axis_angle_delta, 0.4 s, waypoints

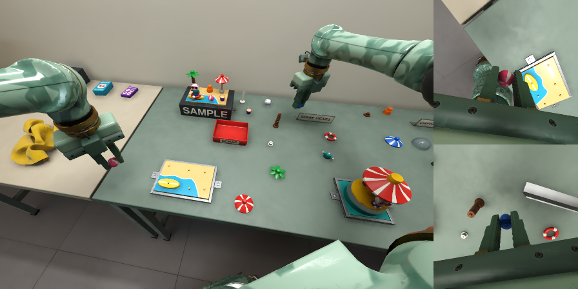R 569 -497 101, 1 1 -100, 0 -100 -1, 17. L 501 139 136, -1 0 -100, 27 -96 0, 23. Base. Head -20 50. Camera 178 -26 496, 60 -22 -77, -34 -94 0

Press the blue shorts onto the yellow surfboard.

right position: -0.2 1.2 -0.1; rotation: -0.04 0.09 1.00 0.5; gripper: 0.0
left position: 0.6 1.1 0.1; rotation: -0.02 0.02 1.00 1.0; gripper: 0.1
base: 0.0 0.0 0.0
